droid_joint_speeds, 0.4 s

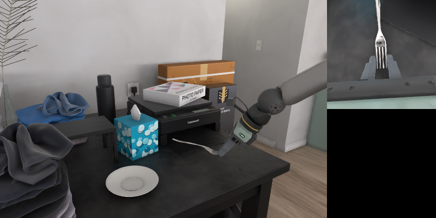R joints 54 -3 9 128 -15 21 23, 350 -341 47, 32 -47 -82, -82 -57 0, 23. Torso joints 384. Camera 877 173 414, -48 -82 -30, -86 50 0

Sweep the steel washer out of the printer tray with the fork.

[0.12, 0.16, -0.19, -0.24, -0.04, 0.35, -0.20, 1.00, 0.000]
